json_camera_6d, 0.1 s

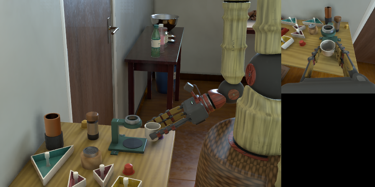R 49 121 1221, -87 46 17, -3 -40 92, 51. Camera 646, 0 -92 -39
{"arm": {"position": [0.049, 0.121, 1.221], "rotation": [-0.492, -0.792, -0.361, -0.034, -0.397, 0.917], "gripper": 0.051}}

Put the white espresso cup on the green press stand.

{"arm": {"position": [0.026, 0.126, 1.223], "rotation": [-0.492, -0.785, -0.377, -0.072, -0.395, 0.916], "gripper": 0.047}}
